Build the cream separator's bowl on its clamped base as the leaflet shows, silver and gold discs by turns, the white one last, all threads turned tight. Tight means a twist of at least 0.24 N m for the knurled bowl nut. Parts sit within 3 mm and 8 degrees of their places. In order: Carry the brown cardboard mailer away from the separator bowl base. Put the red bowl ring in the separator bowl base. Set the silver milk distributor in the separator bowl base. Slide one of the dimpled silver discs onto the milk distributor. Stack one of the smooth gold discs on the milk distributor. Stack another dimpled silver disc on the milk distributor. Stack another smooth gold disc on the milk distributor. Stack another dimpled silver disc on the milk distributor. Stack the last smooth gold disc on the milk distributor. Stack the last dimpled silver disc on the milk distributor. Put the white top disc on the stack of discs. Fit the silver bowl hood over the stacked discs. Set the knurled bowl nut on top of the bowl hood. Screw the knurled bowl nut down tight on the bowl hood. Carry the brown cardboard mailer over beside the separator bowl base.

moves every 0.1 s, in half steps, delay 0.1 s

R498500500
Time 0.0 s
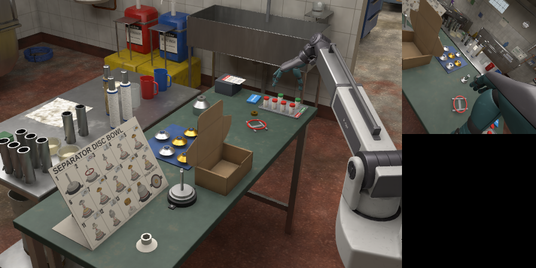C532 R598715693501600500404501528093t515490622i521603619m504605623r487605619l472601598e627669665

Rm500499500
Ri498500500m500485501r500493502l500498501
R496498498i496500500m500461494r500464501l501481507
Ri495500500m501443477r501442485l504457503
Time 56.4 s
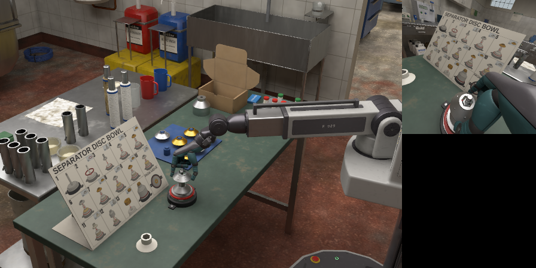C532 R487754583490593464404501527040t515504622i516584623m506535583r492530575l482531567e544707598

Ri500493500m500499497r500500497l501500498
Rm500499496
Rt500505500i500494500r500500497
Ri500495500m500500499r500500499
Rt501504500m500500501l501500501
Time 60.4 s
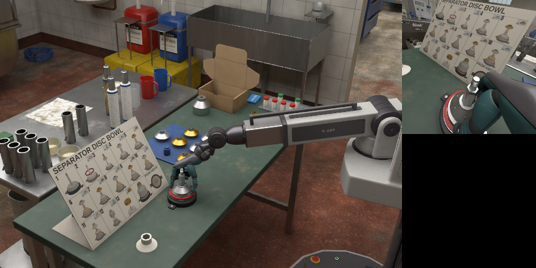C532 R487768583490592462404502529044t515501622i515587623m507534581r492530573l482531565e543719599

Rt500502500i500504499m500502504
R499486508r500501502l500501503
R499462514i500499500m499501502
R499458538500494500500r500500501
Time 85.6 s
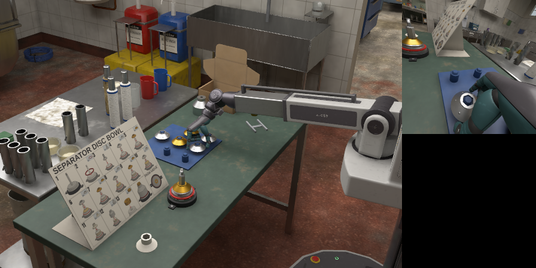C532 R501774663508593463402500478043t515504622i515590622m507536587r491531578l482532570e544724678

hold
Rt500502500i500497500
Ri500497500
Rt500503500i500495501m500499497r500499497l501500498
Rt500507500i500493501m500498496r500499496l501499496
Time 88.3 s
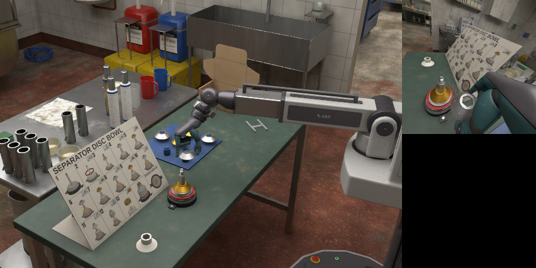C532 R491747608509593464403500477038t514506622i515585623m507534579r492529572l482531564e537701631

R483472403
R486494417498498500500
R490536441
R494558470
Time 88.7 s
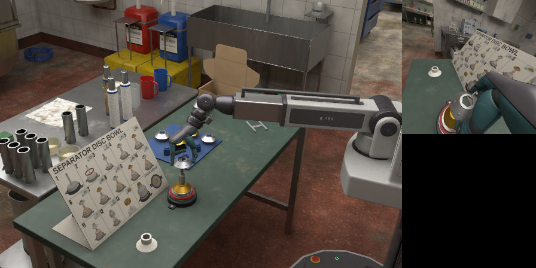C532 R487743586509593464403501477038t514506622i515585623m507534579r492529572l482531564e534697614

R497556490
R500538500
R500518502
hold
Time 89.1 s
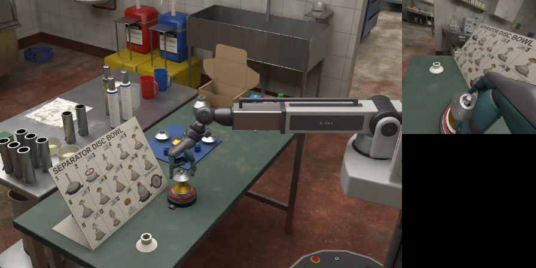C532 R487754583509593464403500476038t514506622i515585623m507534579r492529572l482531564e533707610

hold
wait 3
R500498506
hold
hold
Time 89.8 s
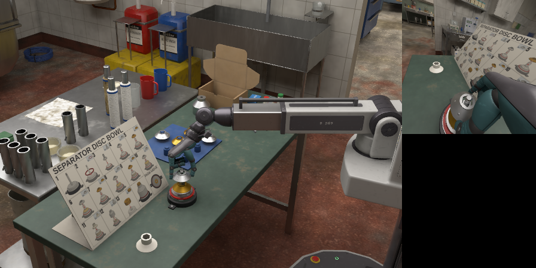C532 R486754583509593464403500477038t514506622i515585623m507534579r492529572l482531564e533707610

hold
R502500502500502500500
R502502502500504500500
R500506502
R500508502
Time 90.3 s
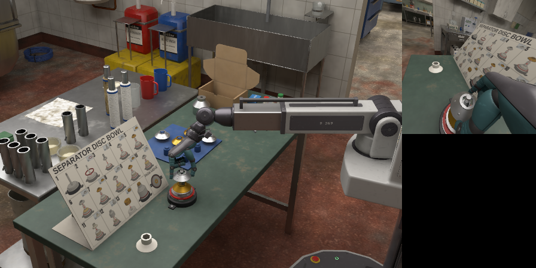C532 R487754583509593464402500478038t514506622i515585623m507534579r492529572l482531564e533707610

R500510504
R500510504
R500510502
R500514502
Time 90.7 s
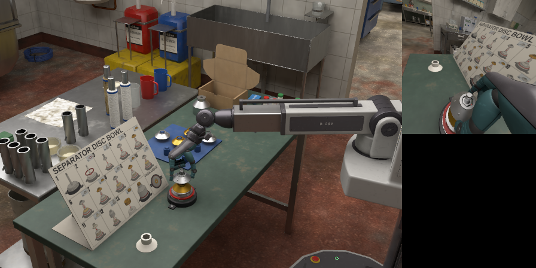C532 R487756583508593464402500478038t514506622i515585623m507534579r492529572l482531564e533709610

R500530502
R500542502
R500536502
R500524504
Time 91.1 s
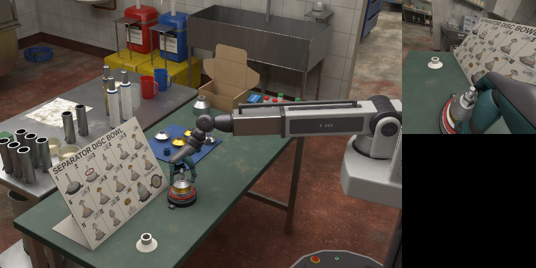C532 R487762583509593464402500478038t514506622i515585623m507534579r492529572l482531564e533714610

hold
R500502502
hold
hold
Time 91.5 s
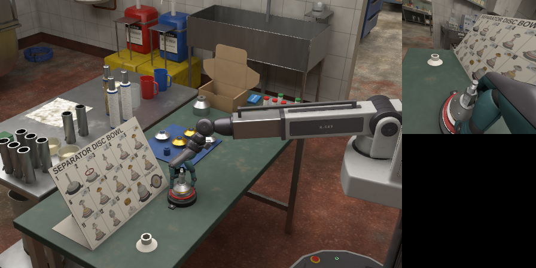C532 R487765583508593464402500478038t515506622i515585623m507534579r492529572l483531564e533717610

Rt501505500i500496500l501500500
Rt500502500i500499500l501500500
Rt500499500i500501500r500500501l500500501
Rr500500501l500500501
Rt500499500i500501500r500500499
Rt500499500i500501500r500500499
Rt500497500i500503500
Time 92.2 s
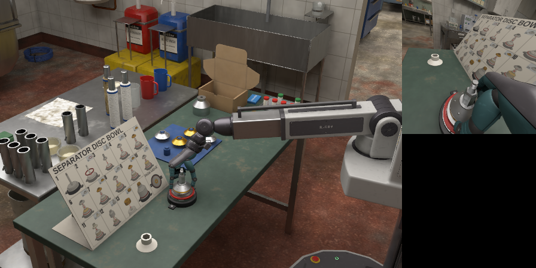C532 R487766583508593464402500478040t515504622i515586623m507534579r492529572l482531564e533717610

Rt500495500i500507499m500501502r500501502l500501502
Rt500496500m500501505r500501503
Rt500499500m500501506l500501502
R500496504m500501505r499501503l500501502
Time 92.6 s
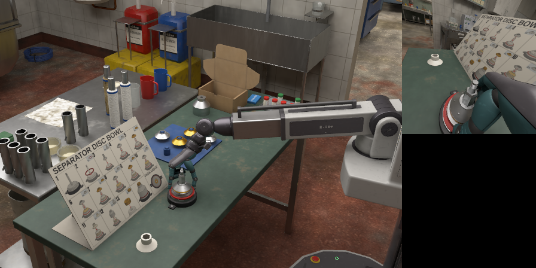C532 R487766583508593464402500478049t515500622i515593621m507535582r492530574l482532566e533717610

R499474512r499501503l500501504
R498456524
R498466556500504500500
R496486588500506500500
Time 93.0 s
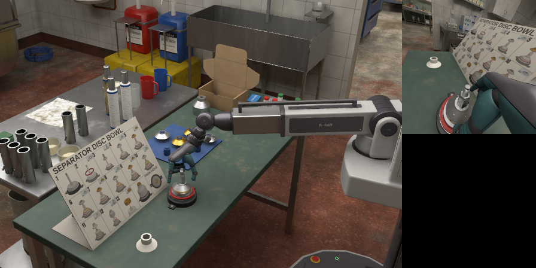C532 R486760587508593464402500479049t515501622i515593621m507536586r491531578l482532569e533713612

R493498602
R491504604500504500500
R493506604500506500500
R493504604
